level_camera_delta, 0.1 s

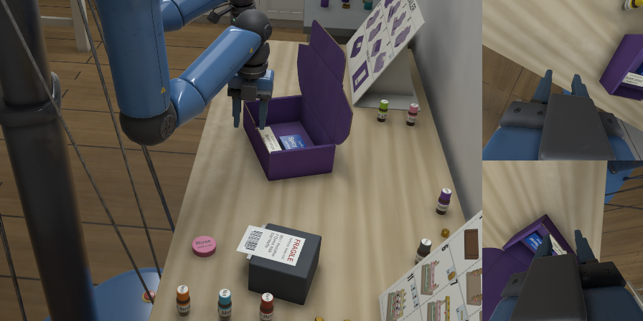R 34 698 1125, 0 100 0, -99 0 13, 47. L 28 714 1505, 8 100 2, 30 0 -95, 41. Base. Camera 851, 1 58 81, 100 -2 0

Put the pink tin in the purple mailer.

R478512442500515501500 L500500500 B500500500
